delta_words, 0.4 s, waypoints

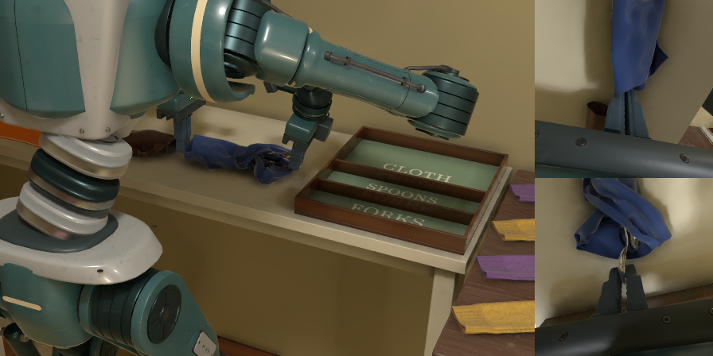R 62 678 1365, -16 95 26, 37 -19 91, 8. L -161 690 1453, -1 100 -1, -43 -1 -90, 2. Base. Camera 719, 0 46 89, 100 -1 0

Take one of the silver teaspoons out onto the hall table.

R right 19 up 13 near 7 tipaway 0 close 3 L right 0 tipaway 0 close 2 B500500500
